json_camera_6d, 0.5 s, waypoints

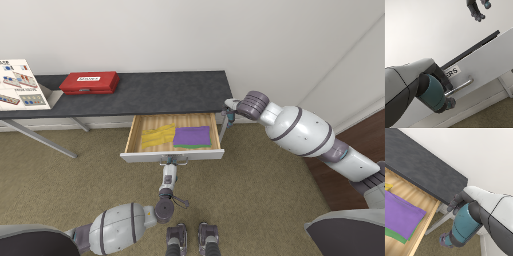R 191 -51 722, 0 56 83, -4 -83 56, 68, tips 21 14 153, 30 102 155, 6 102 154. L -110 219 777, -2 -11 99, 4 99 11, 25, tips 21 -35 153, 30 -79 155, 6 -82 154. Base. Head -2 56. Camera 1476, 0 -56 -83
{"right": {"position": [0.191, -0.051, 0.722], "rotation": [-0.999, 0.035, -0.023, -0.043, -0.829, 0.558], "gripper": 0.068, "thumb": [0.021, 0.014, 0.153], "index": [0.030, 0.102, 0.155], "middle": [0.006, 0.102, 0.154]}, "left": {"position": [-0.110, 0.219, 0.777], "rotation": [0.999, -0.038, 0.019, 0.035, 0.993, 0.111], "gripper": 0.025, "thumb": [0.021, -0.035, 0.153], "index": [0.030, -0.079, 0.155], "middle": [0.006, -0.082, 0.154]}, "base": [0.000, 0.000, 0.000], "head": [-0.036, 0.978]}

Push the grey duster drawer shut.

{"right": {"position": [0.191, -0.051, 0.722], "rotation": [-0.999, 0.035, -0.023, -0.042, -0.829, 0.558], "gripper": 0.068, "thumb": [0.021, 0.014, 0.154], "index": [0.030, 0.102, 0.155], "middle": [0.006, 0.102, 0.155]}, "left": {"position": [-0.109, 0.219, 0.776], "rotation": [0.999, -0.042, 0.012, 0.041, 0.993, 0.110], "gripper": 0.010, "thumb": [0.021, -0.044, 0.153], "index": [0.030, -0.073, 0.154], "middle": [0.006, -0.074, 0.154]}, "base": [0.000, 0.001, 0.000], "head": [-0.037, 0.977]}
